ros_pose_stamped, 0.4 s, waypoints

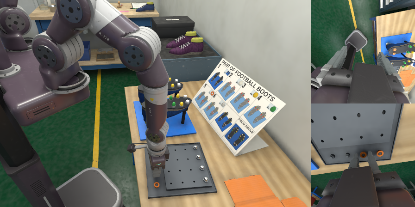R 200 -448 35, 0 0 -100, -57 -82 0, 30. L 370 137 391, 0 0 -100, 57 -82 0, 94. Base. Camera -140 -749 724, 58 53 -62, 69 -72 3
right_pose: {position: {x: 0.1997, y: -0.4477, z: 0.0350}, orientation: {x: -0.953, y: 0.301, z: 0.000, w: 0.001}}
right_gripper: {position: 0.0296}
left_pose: {position: {x: 0.3704, y: 0.1372, z: 0.3909}, orientation: {x: 0.954, y: 0.300, z: 0.000, w: 0.000}}
left_gripper: {position: 0.0940}
base: {forward: 0.0000, left: 0.0000, turn_left: 0.000}

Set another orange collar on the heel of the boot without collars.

right_pose: {position: {x: 0.2000, y: -0.4485, z: 0.0255}, orientation: {x: -0.953, y: 0.301, z: -0.001, w: -0.001}}
left_pose: {position: {x: 0.3703, y: 0.1370, z: 0.3908}, orientation: {x: 0.954, y: 0.300, z: 0.000, w: 0.001}}
base: {forward: 0.0001, left: 0.0000, turn_left: 0.000}
